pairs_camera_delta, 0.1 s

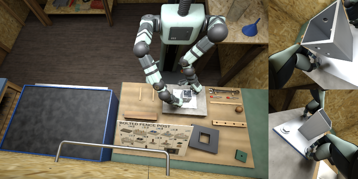R 292 99 1064, 9 38 92, 98 10 -14, 7, tips 13 24 105, 13 52 106, 5 36 62, -8 34 55. L 420 18 1086, 9 38 92, -74 -59 32, 5, tips 11 -27 104, 14 -51 104, 6 -37 60, -8 -34 53. Base. Camera 1136, -9 -38 -92

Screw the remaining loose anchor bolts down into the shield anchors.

R: position x=+0 y=+0 z=+1 rotation rx=+0.7 ry=+2.7 rz=+6.4 grip=-7 thumb thumb_x=+1 thumb_y=+13 thumb_z=-3 index index_x=+2 index_y=-10 index_z=-4 middle middle_x=+0 middle_y=+0 middle_z=-2 ring ring_x=+0 ring_y=+0 ring_z=-2 | L: position x=+1 y=+0 z=+0 rotation rx=+0.7 ry=+2.5 rz=+6.0 grip=-5 thumb thumb_x=+4 thumb_y=-16 thumb_z=-5 index index_x=+2 index_y=+13 index_z=-5 middle middle_x=+0 middle_y=+0 middle_z=-3 ring ring_x=+0 ring_y=+1 ring_z=-1
